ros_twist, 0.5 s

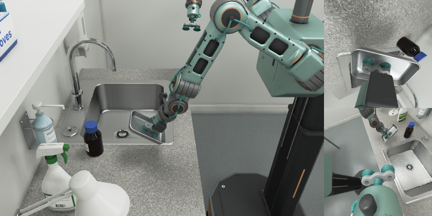R 442 -143 380, 11 70 -71, 99 -13 2, 40. L 619 219 105, 55 -14 -82, 84 5 55, 0. Camera 584 1135 861, -1 -82 -58, -100 1 1

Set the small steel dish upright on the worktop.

right_twist: {linear: {x: 0.000, y: 0.000, z: 0.000}, angular: {x: 0.00, y: 0.00, z: 0.00}}
right_gripper: {position: 0.040}
left_twist: {linear: {x: -0.092, y: 0.211, z: -0.041}, angular: {x: 0.19, y: 0.64, z: -0.01}}
left_gripper: {position: 0.000}
